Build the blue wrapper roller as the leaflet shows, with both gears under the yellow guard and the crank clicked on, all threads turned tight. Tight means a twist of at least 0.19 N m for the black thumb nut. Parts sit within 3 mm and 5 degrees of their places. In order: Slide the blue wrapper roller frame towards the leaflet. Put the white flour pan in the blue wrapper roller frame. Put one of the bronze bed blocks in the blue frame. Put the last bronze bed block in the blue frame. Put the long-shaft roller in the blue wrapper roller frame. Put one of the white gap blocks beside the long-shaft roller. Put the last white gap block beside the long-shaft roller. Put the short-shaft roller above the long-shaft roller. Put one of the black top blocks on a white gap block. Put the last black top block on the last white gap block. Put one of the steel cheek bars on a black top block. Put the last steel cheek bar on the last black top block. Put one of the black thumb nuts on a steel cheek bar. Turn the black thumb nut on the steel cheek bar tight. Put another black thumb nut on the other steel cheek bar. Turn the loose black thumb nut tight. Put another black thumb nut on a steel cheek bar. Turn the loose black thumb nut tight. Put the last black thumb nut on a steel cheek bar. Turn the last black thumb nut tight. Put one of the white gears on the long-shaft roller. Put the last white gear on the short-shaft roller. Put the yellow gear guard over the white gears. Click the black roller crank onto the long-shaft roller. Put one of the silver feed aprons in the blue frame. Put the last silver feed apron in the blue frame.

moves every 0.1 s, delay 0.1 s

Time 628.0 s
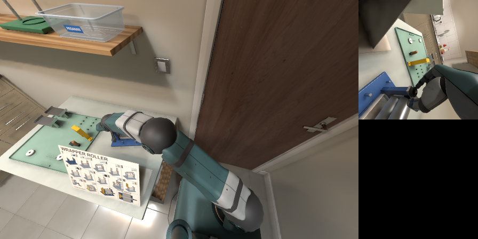C554 R388666347498587549400500497019t515523625i515570625m506543574e483577286

R500500500504497500500
hold
hold
Rt500506500i500496500
Ri500495500
Rt500506500
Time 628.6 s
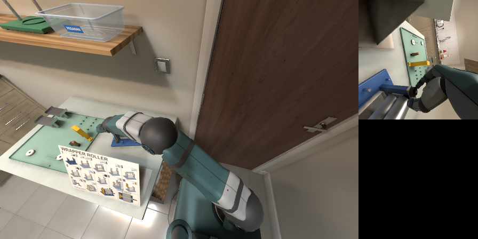C554 R388666347496584554400500492017t515524625i515570625m506543574e484576285

Rt499505500i500495500
Rt500508498i501491498m500500499
Rt502522492i504478492m500500497
R501500500499501500500t503527488i505472488
R501499500495504500500m500500497
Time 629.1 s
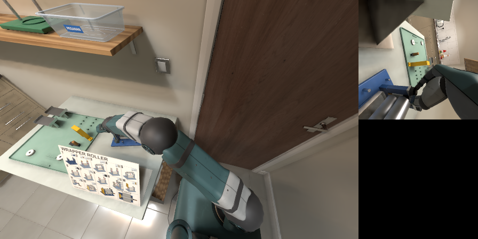C554 R387666347496584554400500492007t515532624i515565625m506543573e484576285

R500499501490509500500t504530486i505467485m500500497
R500499503481518501500t505533484i504464482m500500497
R500499504474528503500m500500497
R500499506470536507500t506531486i506467484m500500497
R502503505469540510500t504520491i504476489m500500497
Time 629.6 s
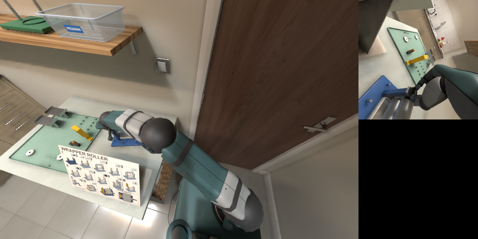C554 R387665348504595532401499517000t514541621i517558624m506543568e483579287

R503503504476535511500t504516493i503480491m500500497
R503504502483526509500t504512496i503484494m500500497
R502504501491515506500t504507498i502489496
Rt503500501i501493498m500501498
Rt503496502i501497499
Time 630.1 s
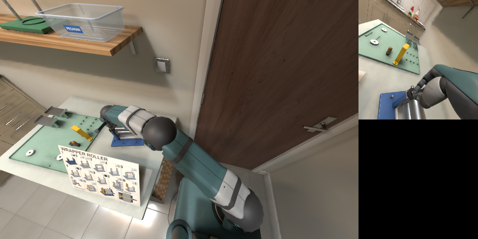C554 R387665348494600494424500565000t513543620i516558624m507543564e483581290

Rt502494502i500499499m500501499
R500500500500500500500t502492502i500501500m500501500
Rm500500501
Rt501496502i500499500m500500502
Rt501499501
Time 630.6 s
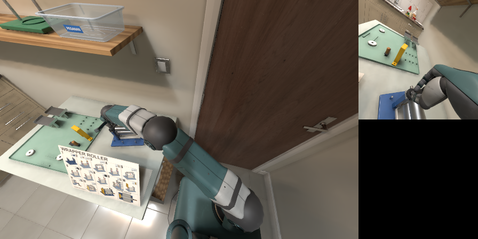C554 R388664348494600494424499565000t515538622i516559624m507544564e483580290

R500500500
hold
Ri500498500
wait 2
R500504498t501498501i500500499m500500501
R500507497500499499500t501493502i500505501m500501503
Rt500487502i499510501m500499507
Rt500484502i499511501m500499504
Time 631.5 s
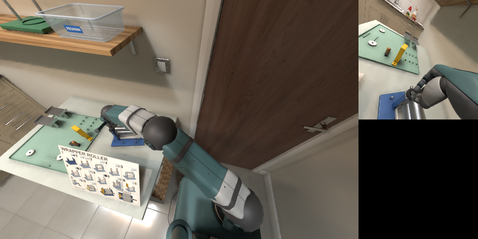C554 R387664348494600494424499565000t515539622i516559624m507545566e483580290

Rt501482503m500500503
R500502499501498499500t501486501i500504500m499500502
R500499499504493497500t501496500
R499499498509485494500t500501500m500500502
R498500497517474491500m500500502
